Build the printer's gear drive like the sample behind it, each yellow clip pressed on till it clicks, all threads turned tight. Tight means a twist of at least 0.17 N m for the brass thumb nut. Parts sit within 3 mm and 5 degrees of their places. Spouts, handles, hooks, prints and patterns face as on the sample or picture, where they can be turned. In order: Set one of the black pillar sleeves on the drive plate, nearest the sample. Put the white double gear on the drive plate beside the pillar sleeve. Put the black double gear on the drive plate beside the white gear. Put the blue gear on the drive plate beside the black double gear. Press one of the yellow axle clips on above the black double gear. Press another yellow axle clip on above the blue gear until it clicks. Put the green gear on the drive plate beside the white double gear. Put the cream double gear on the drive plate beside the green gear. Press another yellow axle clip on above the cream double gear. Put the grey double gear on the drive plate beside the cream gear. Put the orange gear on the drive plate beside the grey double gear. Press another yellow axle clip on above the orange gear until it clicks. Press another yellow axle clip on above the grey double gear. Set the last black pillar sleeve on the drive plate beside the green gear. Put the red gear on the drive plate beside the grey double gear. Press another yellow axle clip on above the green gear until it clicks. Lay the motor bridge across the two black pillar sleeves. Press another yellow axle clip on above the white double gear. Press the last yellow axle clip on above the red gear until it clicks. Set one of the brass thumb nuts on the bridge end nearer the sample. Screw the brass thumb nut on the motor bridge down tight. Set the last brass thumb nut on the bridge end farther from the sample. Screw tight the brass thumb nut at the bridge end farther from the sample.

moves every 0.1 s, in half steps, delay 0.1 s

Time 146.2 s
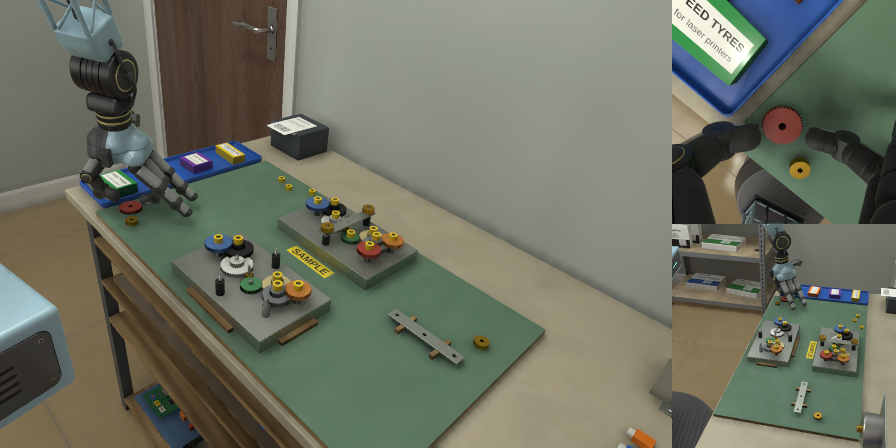C533 R404639474501599511600500494042t500466658i530619662m500531660r470625657e395468413

R502508499
R502518499
R499522498
R499518498
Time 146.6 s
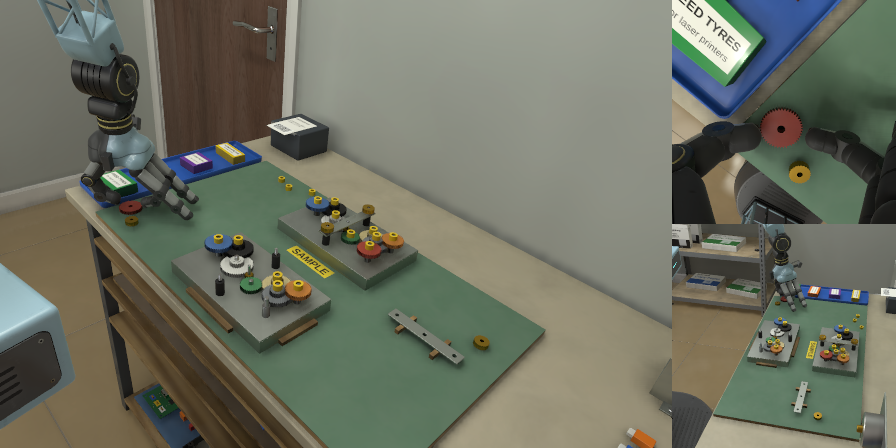C533 R405641474501599511600500494042t500466658i530619662m500531660r470625657e395469414

hold
hold
hold
hold
Rt500503500m500498500
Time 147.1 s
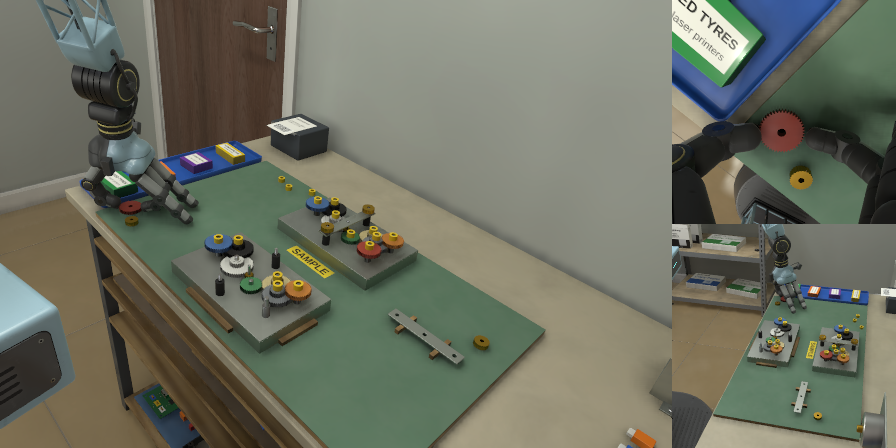C533 R405643474501599511600500494042t500466658i530619662m500531660r470625657e395471415

Rt500506500m500495500
hold
Rt500504500m500495500
Rt500500499m500498499r500499500
R500498500t500501499i500503497m500495498r500496503
Ri500501499r500493506
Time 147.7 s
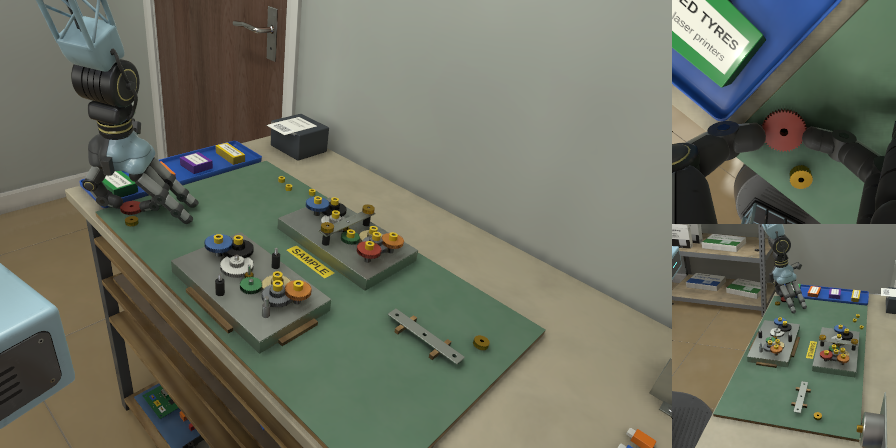C533 R405643474501599511600500494035t500470658i530619662m500528661r470624657e395471415

R500498500t500503499i500500499m500495498
Ri500501500m500495499r500494505
Rt500504498i500501500r500492506
Rt500505498i500499500m500494498
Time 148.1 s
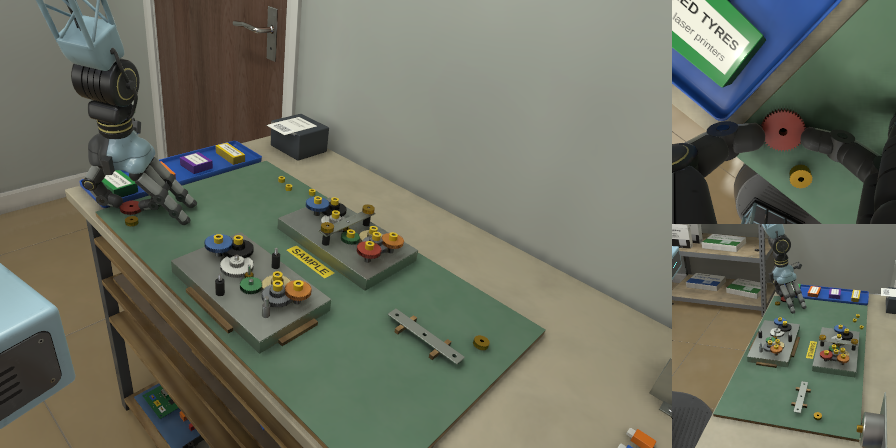C533 R405643474501599511600500494033t500470658i530615665m500526660r470619662e395470415

Rt500506498i500497502m500492497r500492506
Ri500502498r500506495
Ri500503498r500506495
Ri500503498r500506495
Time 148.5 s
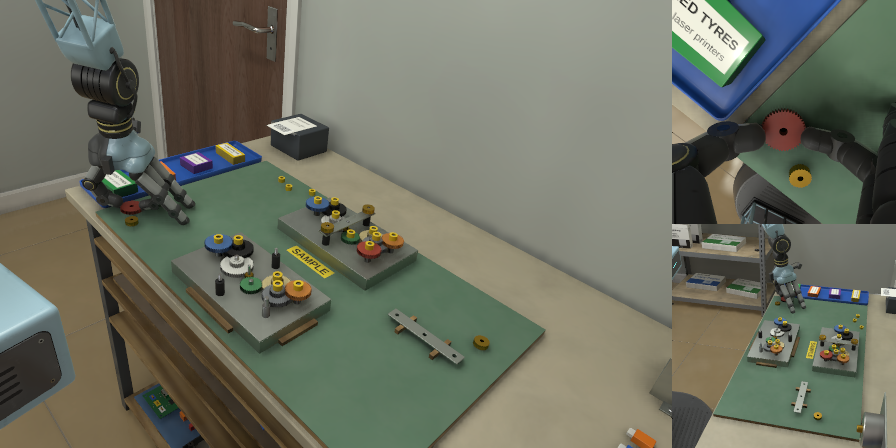C533 R405642474501599511600499494033t500470658i530611668m500526660r470617663e395470415

Ri500503498r500506495
hold
Ri500502498
Ri500502498r500501499
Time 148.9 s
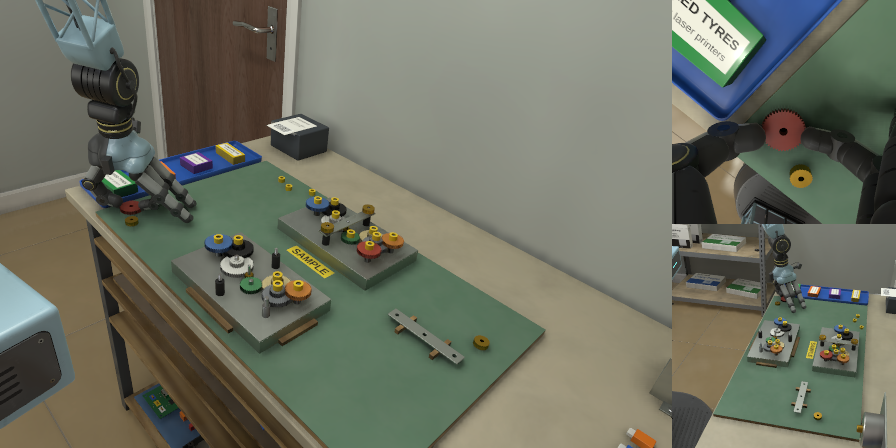C533 R405643474501599511600500494033t500470658i530614666m500526660r470626656e395470415

hold
hold
hold
R500486500
R502470499
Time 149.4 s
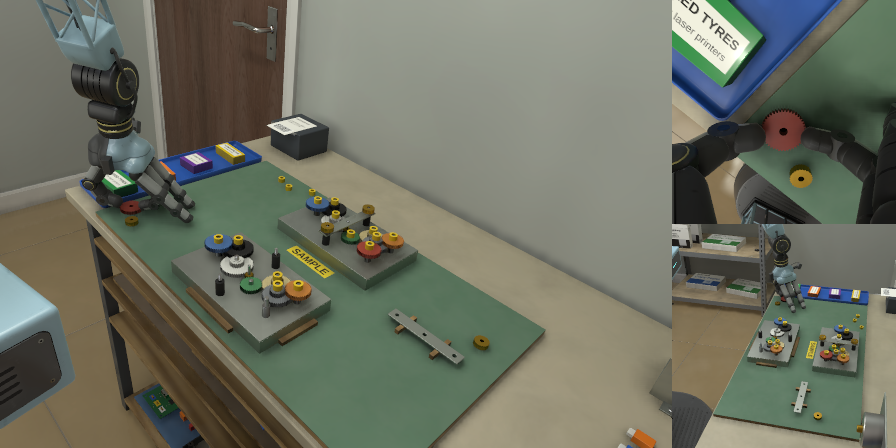C533 R405642474501599511600500494033t500470658i530611668m500526660r470625656e395470415

R509448492
R522436479500502500500
R542434458500504500500
R562444438500506500500
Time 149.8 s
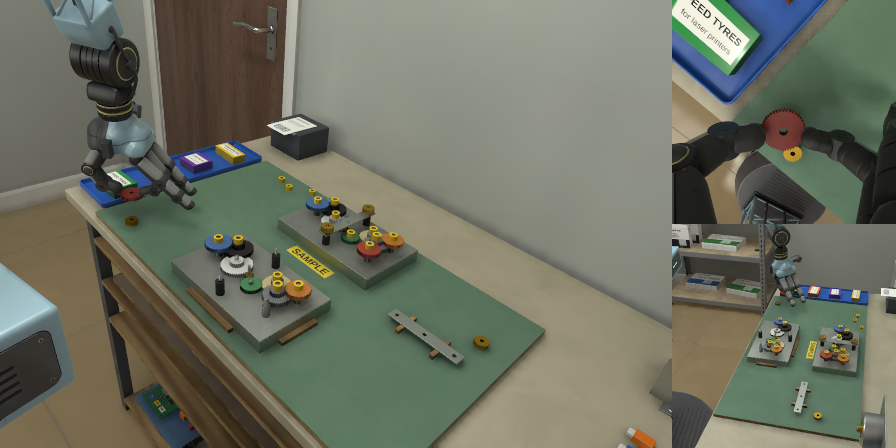C533 R407631471501599511600500493033t500470658i530611668m500526660r470625656e396463409

R574460427500508500500
R579470424498508501500
R580478421498506501500
R580480421500506500500
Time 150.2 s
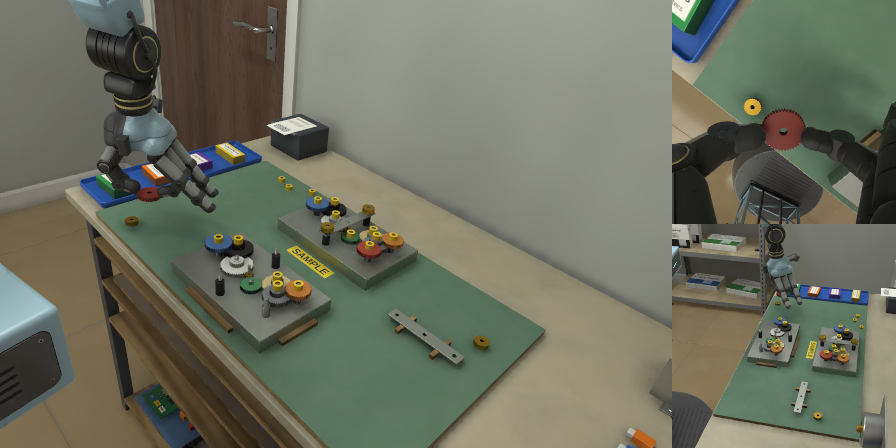C533 R422623456501599511599500488033t500470658i530611668m500526660r470625656e406451401

R579484420499508498500
R579486420497508499500
R580488421498508501500
R582488420500508500500
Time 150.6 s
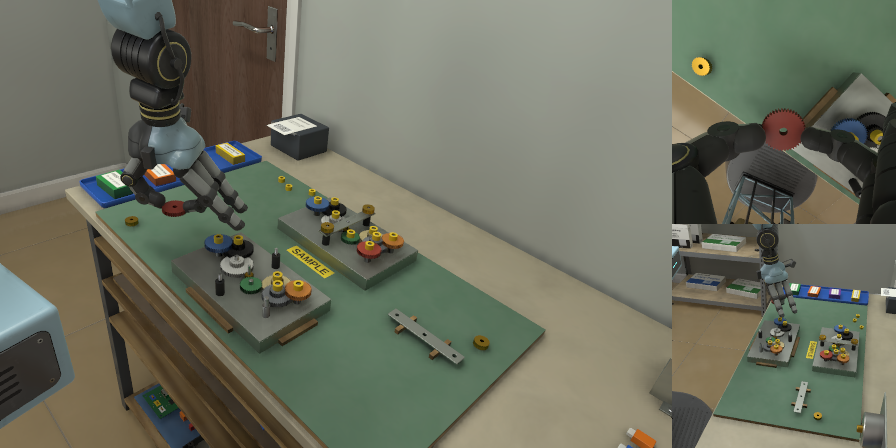C533 R438620439502599511599500483033t500470658i530611668m500526660r470625657e420444393

R582490420500508500500
R579492420497508499500
R582494420497508499500
R580494421500508500500
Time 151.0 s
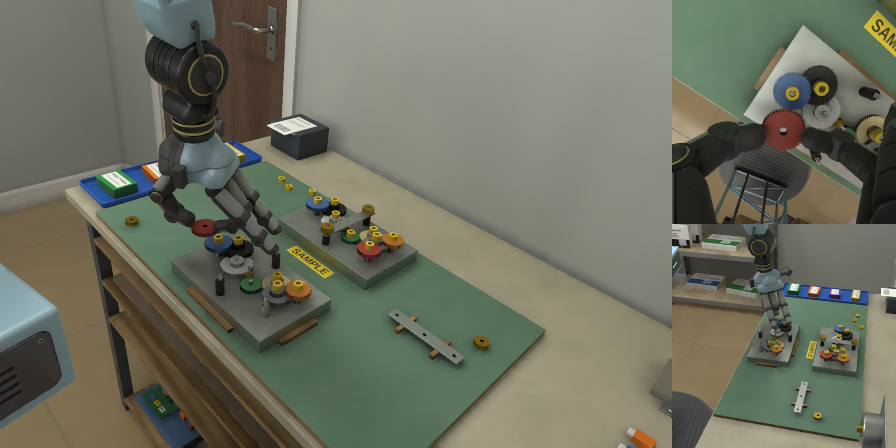C533 R455618422502599511597500477033t500470658i530611668m500526660r470625656e436440384

R578494422500508500500
R578498422500508500500
R575504425497506499500
R573510428497506499500
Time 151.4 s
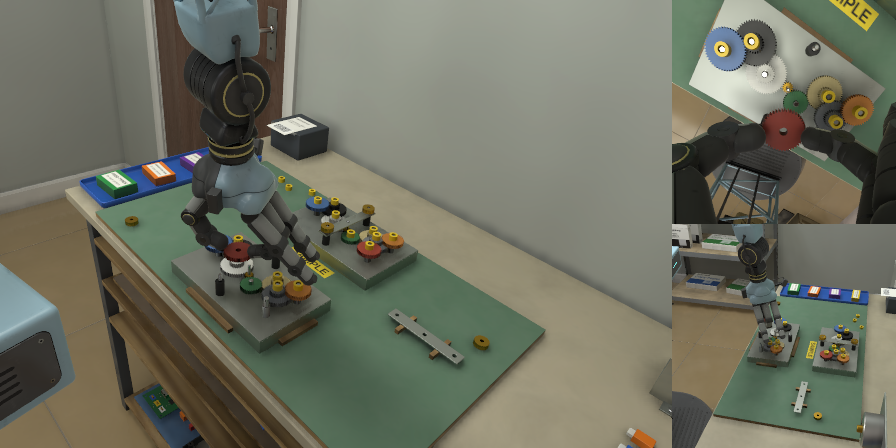C533 R469617408503599511596500473033t500470658i530611668m500526660r470625656e451437373

R558522443500506500500
R541532456500504500500
R521534477
R507528493499502498500
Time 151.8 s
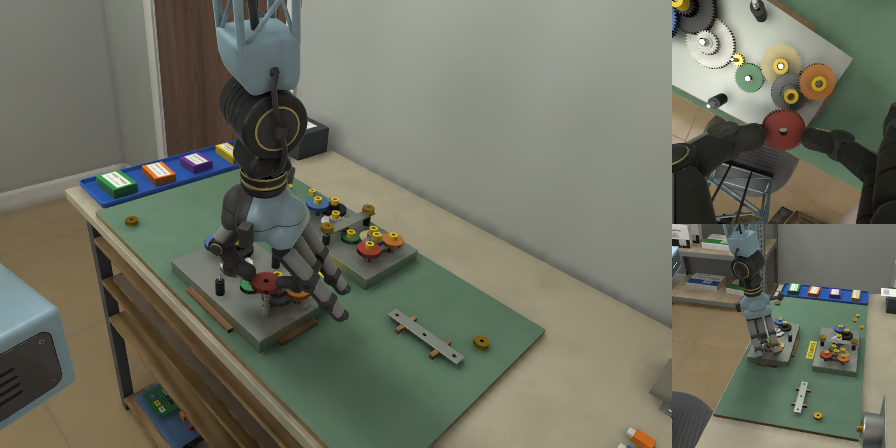C533 R482622395503599511595501469033t500470658i530611668m500526660r470625656e465440366

R500518500
R500510500
hold
hold
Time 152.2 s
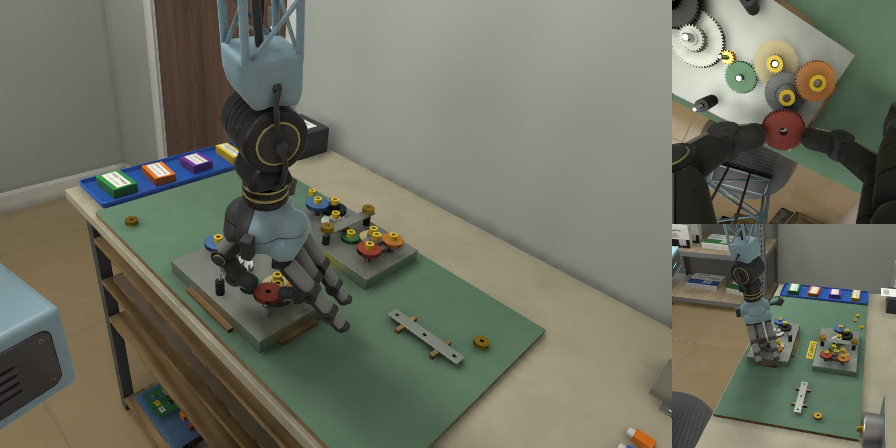C533 R483626395504599510595500469033t500470658i530611668m500526660r470625656e469443368

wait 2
R497502499
R497506499
R497510499
R500510500
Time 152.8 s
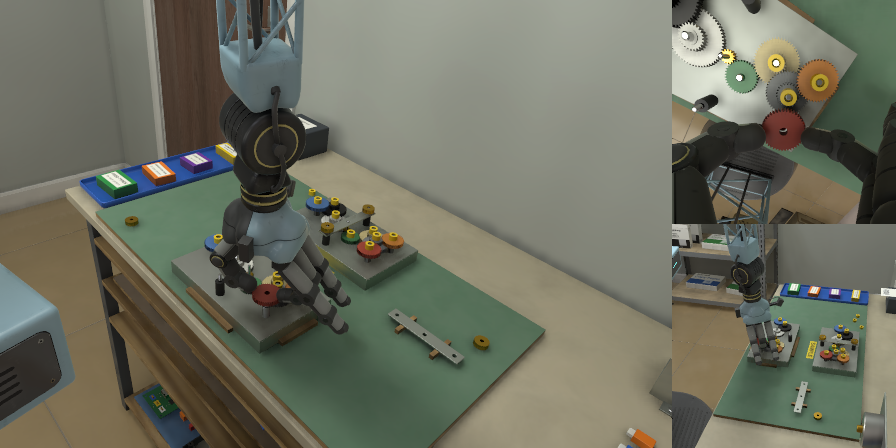C533 R482627395504599510595500469033t500470658i530611668m500526660r470625656e469444369

R500510500
R500512500
R500512500
R502512499
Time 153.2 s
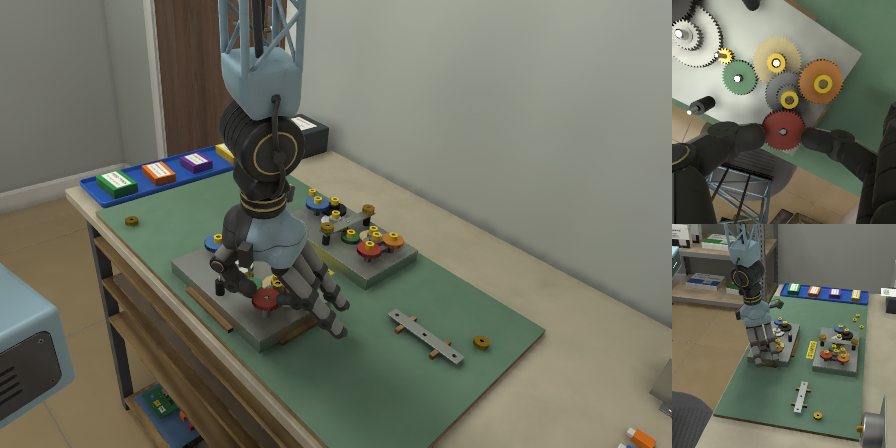C533 R482629395504599510595500469033t500470658i530611668m500526660r470625656e471446370

R502510499
R500510500
hold
Ri500503498r500502498
